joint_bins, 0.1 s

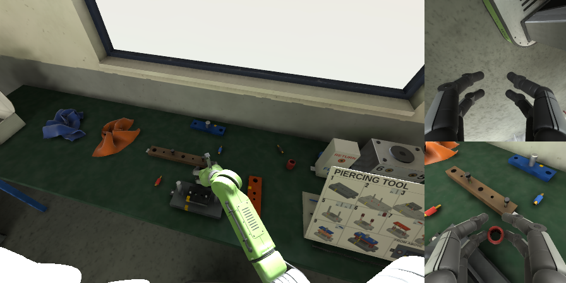R joints -26 -14 31 83 18 -63 107, 557 38 916, 64 32 -70, 45 -89 -1, 23, tips 19 -19 147, 18 20 147, -18 22 147, -18 -21 147. L joints 99 -16 14 47 141 53 137, -22 365 574, -31 -1 -95, -60 -78 20, 39, tips 18 28 147, 18 -28 146, -18 -28 146, -18 28 147. Torso joints 800. Base. Head 0 50. Camera 109 1 1643, 64 0 -77, 0 -100 0

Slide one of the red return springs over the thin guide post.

130 116 135 141 139 116 122 46 128 128 128 128 128 128 128 127 127 128 128 128 128 128 128 128 128 128 128 81 128 128 128 128 128 128 128 128 128 128 128 128 128 128 128 128 128 128
